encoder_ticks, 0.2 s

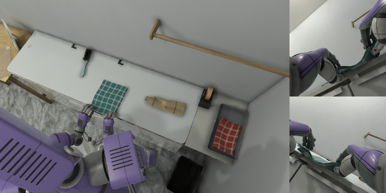R joints 18 16 -65 90 -87 -87 110, 380 -77 818, 78 -25 -58, 51 -28 81, 0, tips 16 41 122, 21 57 125, 4 56 124, -12 53 121. L joints 65 28 -122 72 -90 -77 160, 456 29 816, 71 -58 -40, -35 20 -91, 25, tips 15 -27 124, 21 -67 125, 4 -67 125, -13 -68 122. Torso joints 485. Base. Camera -18 -302 1965, 37 -2 -93, -26 -96 -8
2248,2235,1310,3077,1063,1063,3305,0,16,41,122,21,57,125,4,56,124,-12,53,121,2784,2368,659,2871,1029,1175,3869,25,15,-27,124,21,-67,125,4,-67,125,-13,-68,122,485,0,0,2048

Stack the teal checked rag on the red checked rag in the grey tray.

2248,2235,1310,3077,1063,1063,3305,0,16,49,120,20,49,122,4,54,123,-12,53,121,2784,2368,659,2871,1029,1175,3869,17,15,-32,124,21,-62,125,4,-62,125,-13,-62,122,485,0,0,2048
